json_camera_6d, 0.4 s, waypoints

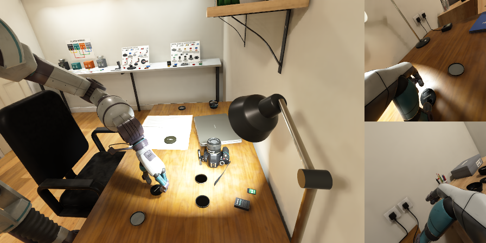R -55 447 94, 86 4 51, 49 21 -85, 119, tips 21 -14 152, 30 130 154, 6 130 155. L -105 262 767, 10 88 47, -78 -23 58, 33, tips 24 -21 137, 24 -94 139, 9 -54 93. Base. Camera 1348, -9 -88 -47
{"right": {"position": [-0.055, 0.447, 0.094], "rotation": [0.139, -0.977, -0.161, 0.491, 0.209, -0.845], "gripper": 0.119, "thumb": [0.021, -0.014, 0.152], "index": [0.030, 0.130, 0.154], "middle": [0.006, 0.130, 0.155]}, "left": {"position": [-0.105, 0.262, 0.767], "rotation": [-0.616, 0.426, -0.662, -0.782, -0.227, 0.581], "gripper": 0.033, "thumb": [0.024, -0.021, 0.137], "index": [0.024, -0.094, 0.139], "middle": [0.009, -0.054, 0.093]}, "base": [0.000, 0.000, 0.000]}

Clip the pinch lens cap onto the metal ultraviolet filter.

{"right": {"position": [-0.055, 0.447, 0.094], "rotation": [0.139, -0.977, -0.161, 0.491, 0.209, -0.845], "gripper": 0.119, "thumb": [0.021, -0.014, 0.152], "index": [0.030, 0.130, 0.154], "middle": [0.006, 0.130, 0.155]}, "left": {"position": [-0.101, 0.284, 0.779], "rotation": [-0.590, 0.433, -0.682, -0.802, -0.213, 0.558], "gripper": 0.033, "thumb": [0.024, -0.021, 0.137], "index": [0.024, -0.094, 0.139], "middle": [0.009, -0.055, 0.093]}, "base": [0.000, 0.000, 0.000]}
